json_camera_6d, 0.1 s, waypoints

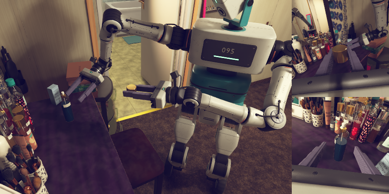R -367 -4 1048, -53 75 -39, -82 -34 46, 87. L -71 -27 843, -93 -11 35, 34 -55 76, 38. Camera 739, 2 -81 -59
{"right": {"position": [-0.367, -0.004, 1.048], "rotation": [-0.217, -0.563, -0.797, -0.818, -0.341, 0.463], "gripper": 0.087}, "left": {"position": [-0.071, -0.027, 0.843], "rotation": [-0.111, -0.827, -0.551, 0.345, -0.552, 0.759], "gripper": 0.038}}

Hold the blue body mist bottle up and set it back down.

{"right": {"position": [-0.366, -0.004, 1.047], "rotation": [-0.217, -0.562, -0.798, -0.818, -0.342, 0.463], "gripper": 0.087}, "left": {"position": [-0.071, -0.026, 0.843], "rotation": [-0.110, -0.830, -0.546, 0.334, -0.549, 0.767], "gripper": 0.029}}
